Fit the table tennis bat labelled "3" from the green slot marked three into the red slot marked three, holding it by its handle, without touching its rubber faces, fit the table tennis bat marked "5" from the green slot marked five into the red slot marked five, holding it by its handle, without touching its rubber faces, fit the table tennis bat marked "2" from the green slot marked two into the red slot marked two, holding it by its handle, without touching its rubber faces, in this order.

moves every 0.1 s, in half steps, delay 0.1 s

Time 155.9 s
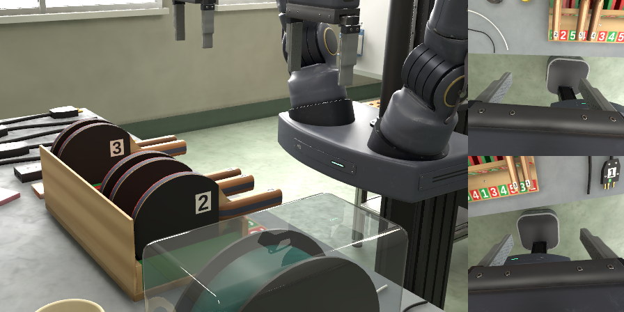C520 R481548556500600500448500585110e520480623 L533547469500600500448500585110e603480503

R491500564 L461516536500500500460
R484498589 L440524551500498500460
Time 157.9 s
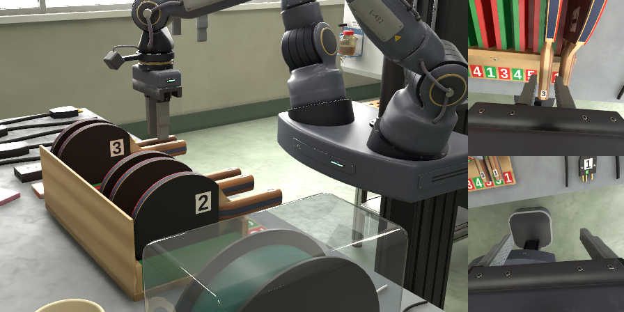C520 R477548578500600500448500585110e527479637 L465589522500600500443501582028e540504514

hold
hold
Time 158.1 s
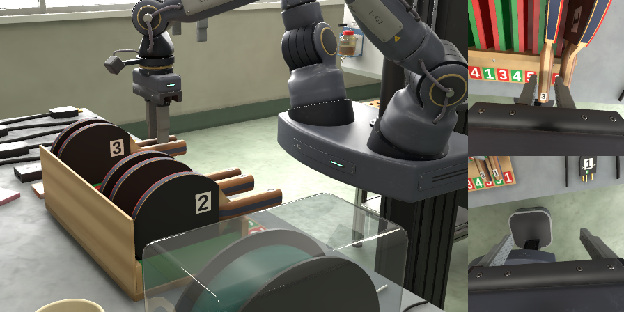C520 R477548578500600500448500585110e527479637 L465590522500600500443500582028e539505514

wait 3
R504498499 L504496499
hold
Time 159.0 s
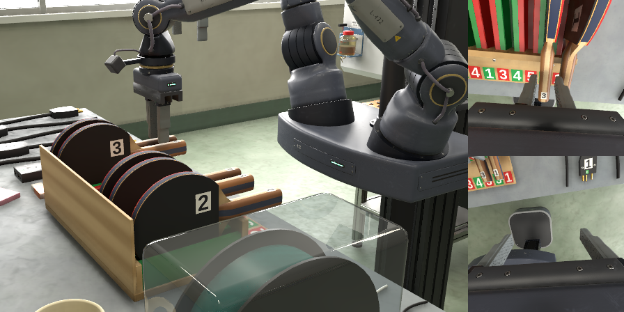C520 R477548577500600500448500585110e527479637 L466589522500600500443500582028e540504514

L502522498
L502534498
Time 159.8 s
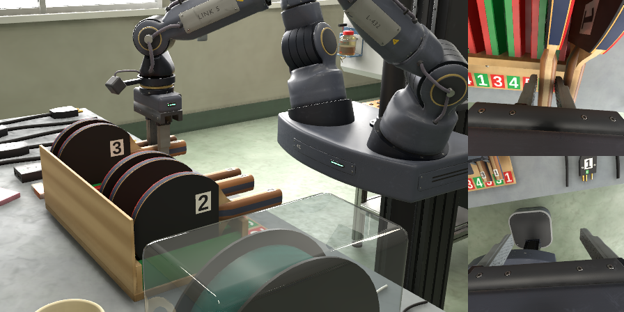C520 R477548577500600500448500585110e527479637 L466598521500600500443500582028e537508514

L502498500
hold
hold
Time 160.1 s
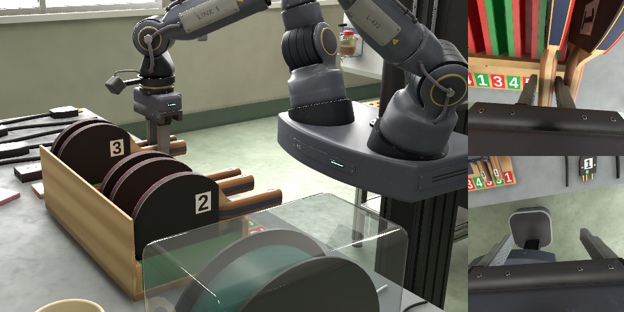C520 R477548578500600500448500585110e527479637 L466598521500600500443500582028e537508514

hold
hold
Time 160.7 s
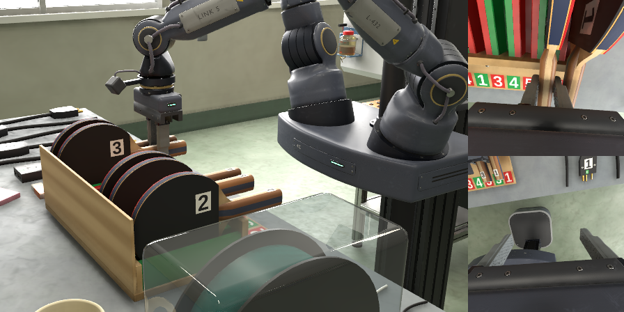C520 R477548577500600500448500585110e527479637 L466598521500600500443500582022e537508514

L502432500
L502434502
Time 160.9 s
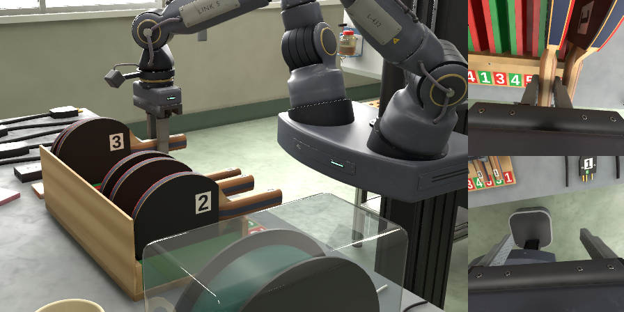C520 R477548577500600500448500585110e527479637 L466593521500600500443500582022e538506514

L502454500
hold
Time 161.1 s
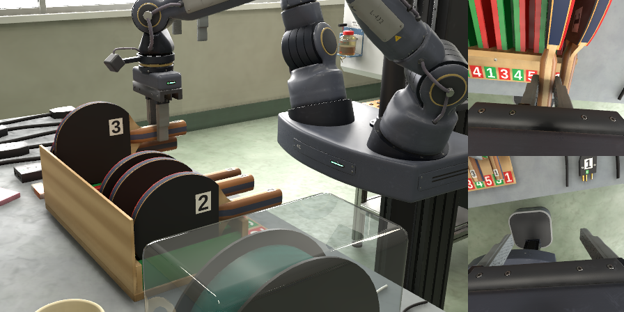C520 R477548578500600500448500585110e527479637 L466587522500600500443500582022e540504514

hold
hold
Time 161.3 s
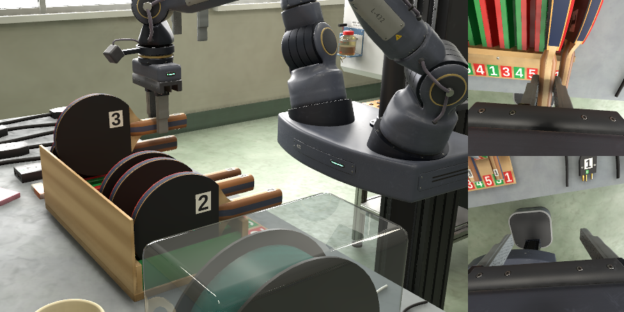C520 R477548578500600500448500585110e527479637 L466585522500600500443500582022e541503514

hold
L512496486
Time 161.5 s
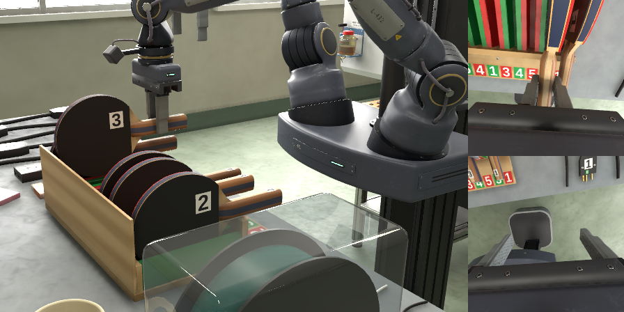C520 R477548577500600500448500585110e527479637 L466585521500600500443500582022e541503514

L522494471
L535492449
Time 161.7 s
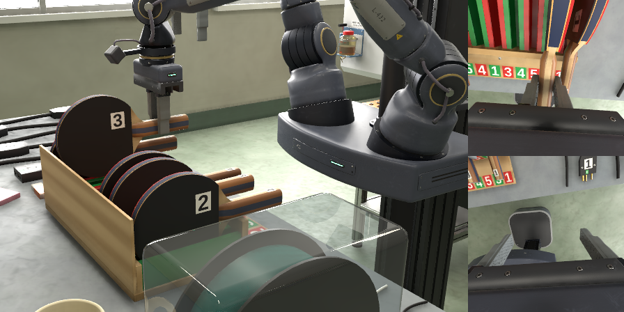C520 R477548578500600500448500585110e527479637 L467584520500600500443500582022e541503514

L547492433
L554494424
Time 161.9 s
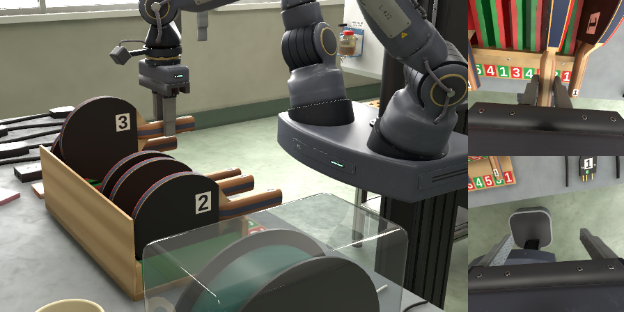C520 R477548578500600500448500585110e527479637 L471584514500600500443500582022e544501511

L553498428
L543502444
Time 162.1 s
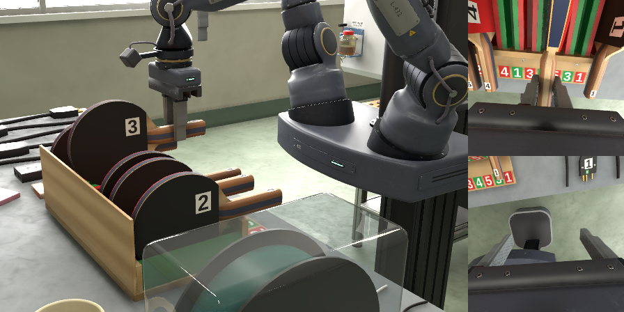C520 R477548577500600500448500585110e527479637 L477584505500600500443500582022e549498507

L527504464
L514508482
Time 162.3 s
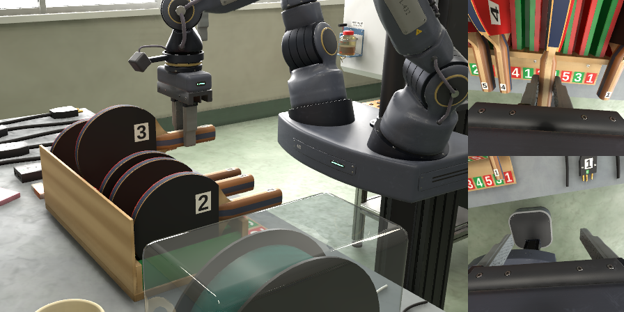C520 R477548577500600500448500585110e527479637 L481584500500600500443500582022e553496503

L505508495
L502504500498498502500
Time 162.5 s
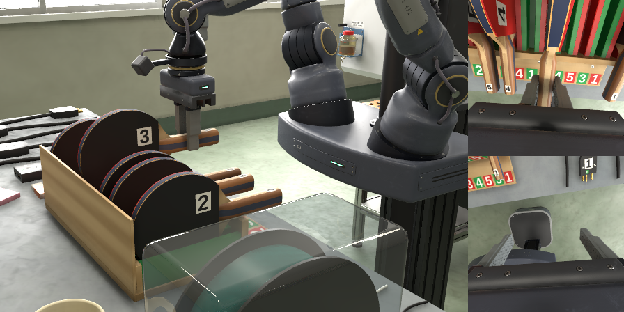C520 R477548577500600500448500585110e527479637 L482585498500600500443500582022e554496502

hold
hold
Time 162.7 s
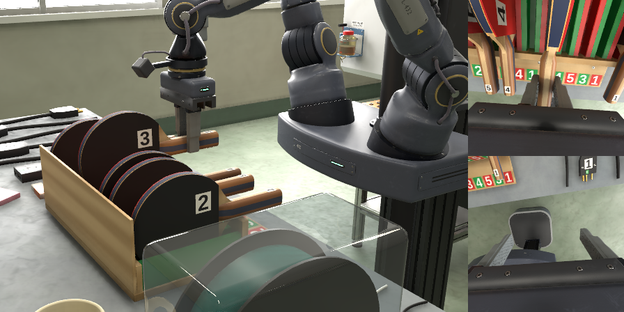C520 R477548577500600500448500585110e527479637 L482586498500600500443500582022e554496502

hold
L500502502e497506492
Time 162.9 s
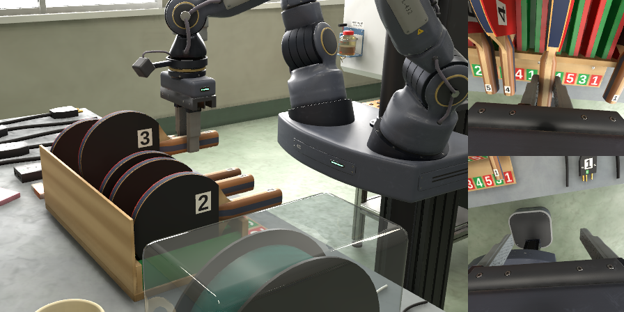C520 R477548577500600500448500585110e527479637 L482586498500600500443500582022e554496502

L498506502
L498516500
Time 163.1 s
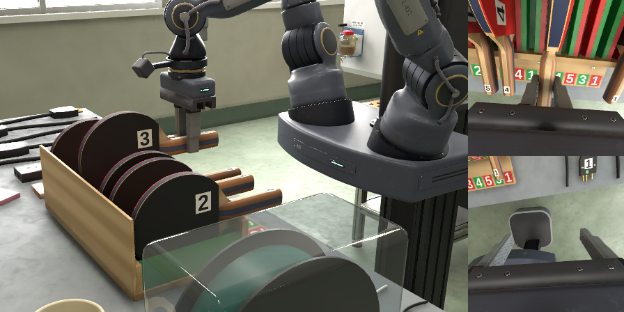C520 R477548577500600500448500585110e527479637 L481587498500600500443500582022e554497502

L500526500
L502538500
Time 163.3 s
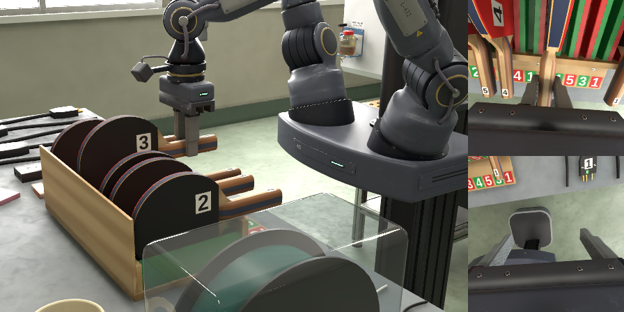C520 R477548577500600500448500585110e527479637 L481589498500600500443500582022e553498501

L502542500
L502536500
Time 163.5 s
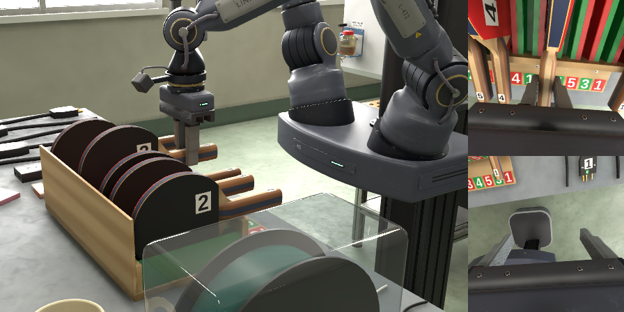C520 R477548577500600500448500585110e527479637 L481594498500600500443500582022e552499501

L502522500
hold
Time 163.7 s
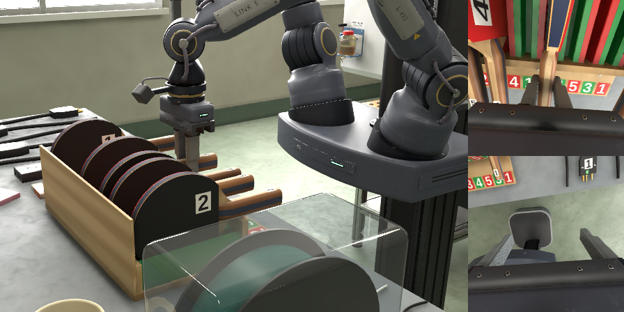C520 R477548577500600500448500585110e527479637 L481597498500600500443500582022e550500501

hold
hold
hold
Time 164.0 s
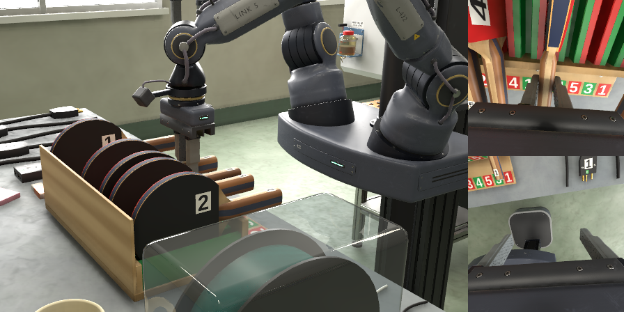C520 R477548577500600500448500585110e527479637 L481598498500600500443500582022e550501500

hold
L500498502
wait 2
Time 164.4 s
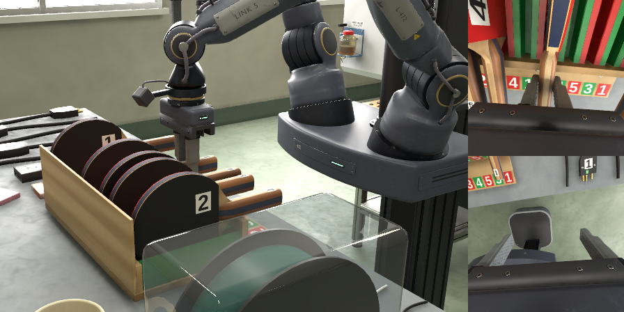C520 R477548577500600500448500585110e527479637 L481598498500600500443500582022e550501500

hold
L502500500500500500510
L502500500500500500505
hold
R502500500
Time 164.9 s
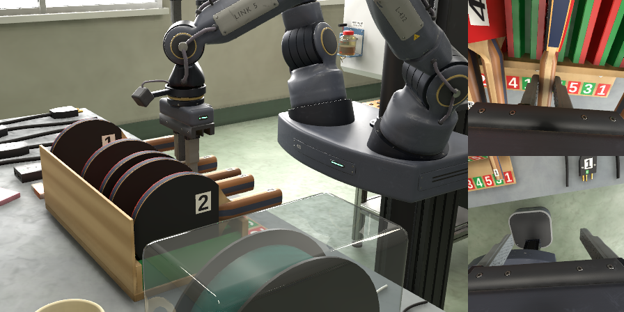C520 R477548577500600500448500585110e527479637 L481598498500600500443500582022e550501500

hold
L502498502
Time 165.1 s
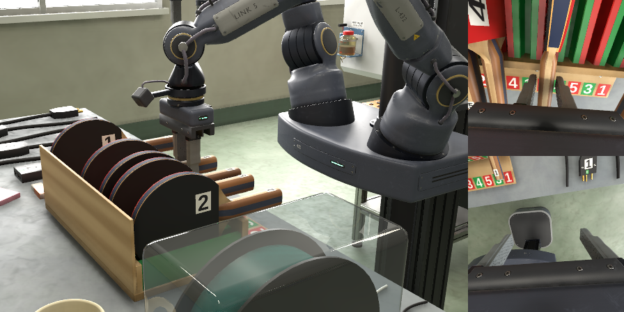C520 R477548577500600500448500585110e527479637 L481598498500600500443500582027e550501500

hold
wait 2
L502476500
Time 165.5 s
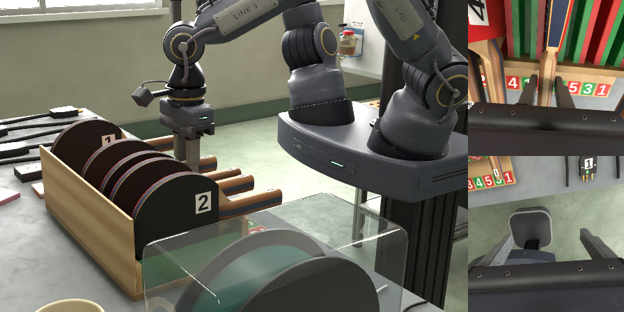C520 R477548577500600500448500585110e527479637 L481598499500600500443500582027e550501501

L502454500
L504440497
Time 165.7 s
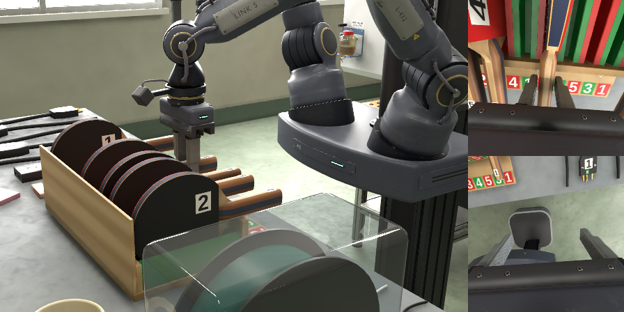C520 R477548577500600500448500585110e527479637 L481596498500600500443500582027e550500501

L510440488
L531458461
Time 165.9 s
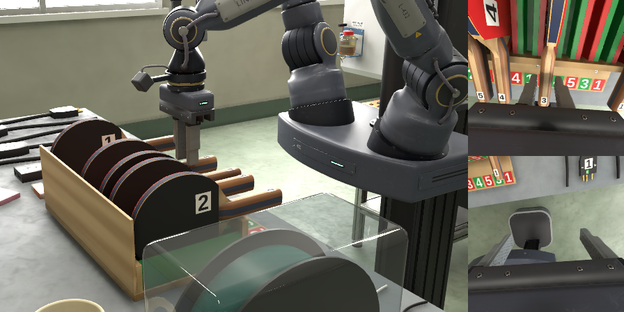C520 R477548577500600500448500585110e527479637 L481590498500600500443500582027e552498501

L553482432
L565496414
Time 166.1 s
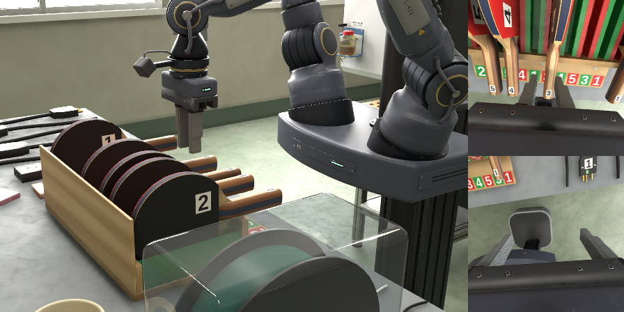C520 R477548578500600500448500585110e527479637 L484585495500600500443500582027e556496500

L563502414
L547514435
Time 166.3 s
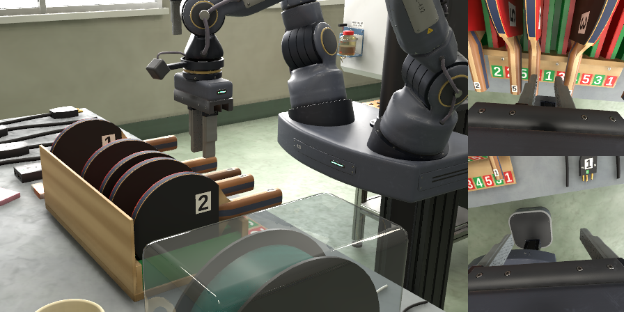C520 R477548577500600500448500585110e527479637 L490585485500600500443500582027e562494497

L529524462500502500500
L514522484
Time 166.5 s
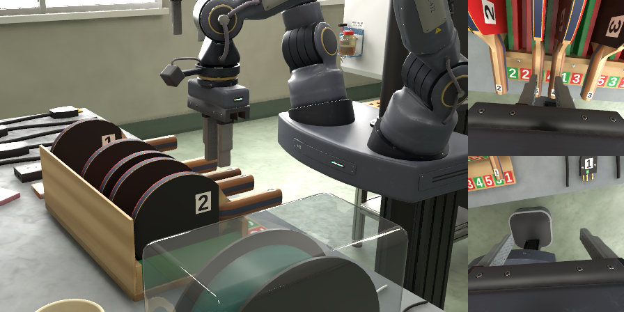C520 R477548577500600500448500586110e527479637 L496586478500600500443500582027e565494494

L506512497
L502504502
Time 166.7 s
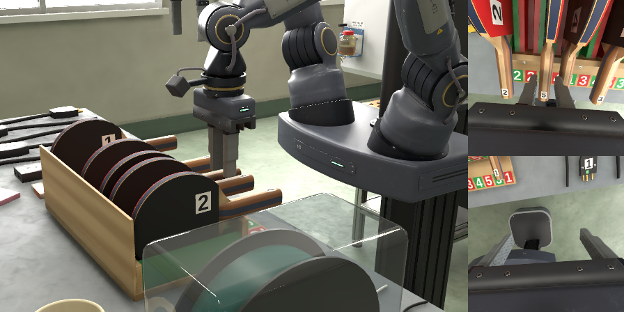C520 R477548577500600500448500586110e527479637 L497589475500600500443500582027e566494492

hold
hold
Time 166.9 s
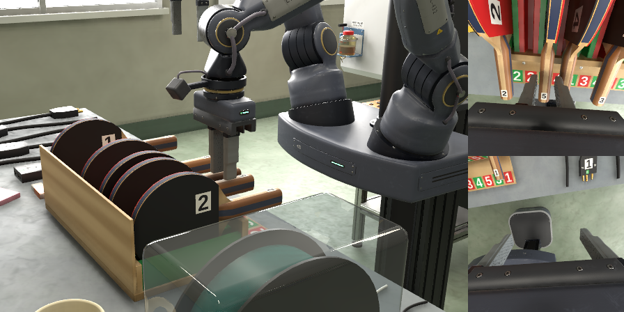C520 R477548577500600500448500585110e527479637 L498589475500600500443500582027e566495492

L502508500
L502520500
L502534500
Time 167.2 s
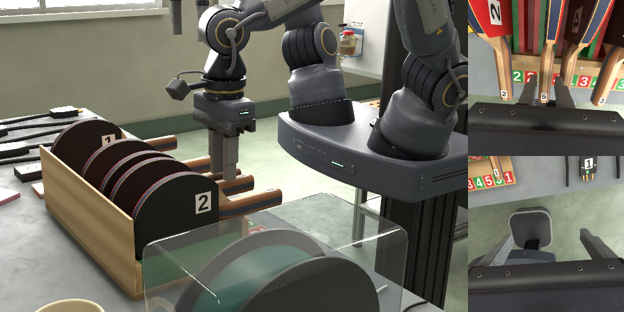C520 R477548577500600500448500585110e527479637 L498590475500600500443500582027e565495492

L500540502
L500530502
